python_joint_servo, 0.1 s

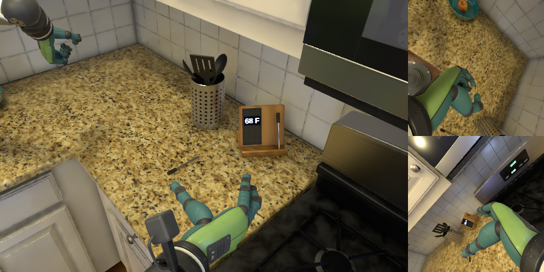R joints 37 45 -16 128 58 -55 99, 523 -119 325, 22 96 -19, 97 -24 -6, 96, tips 15 -12 123, 21 106 124, 4 106 125, -13 107 122, -28 104 102. L joints 27 114 -4 130 -96 100 29, 371 504 333, 78 39 -48, 62 -41 67, 10, tips 17 -29 106, 18 -65 107, 6 -43 74, -10 -40 66, -21 -39 60. Camera 381 -425 706, 30 71 -64, 92 -39 0
right.servo_j([0.638, 0.782, -0.274, 2.237, 1.017, -0.966, 1.724])
right.gripper.move(0.096)
right.move_thumb(0.015, -0.012, 0.123)
right.move_index(0.021, 0.106, 0.124)
right.move_middle(0.004, 0.106, 0.125)
right.move_ring(-0.013, 0.107, 0.122)
right.move_little(-0.028, 0.104, 0.102)
left.servo_j([0.471, 1.982, -0.075, 2.275, -1.677, 1.739, 0.509])
left.gripper.move(0.010)
left.move_thumb(0.017, -0.029, 0.106)
left.move_index(0.018, -0.065, 0.107)
left.move_middle(0.006, -0.043, 0.074)
left.move_ring(-0.010, -0.040, 0.066)
left.move_little(-0.021, -0.039, 0.060)

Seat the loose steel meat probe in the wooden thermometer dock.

right.servo_j([0.639, 0.781, -0.276, 2.235, 1.015, -0.966, 1.724])
left.servo_j([0.620, 1.829, -0.262, 2.216, -1.599, 1.696, 0.517])
left.move_index(0.018, -0.065, 0.108)
left.move_middle(0.006, -0.044, 0.075)
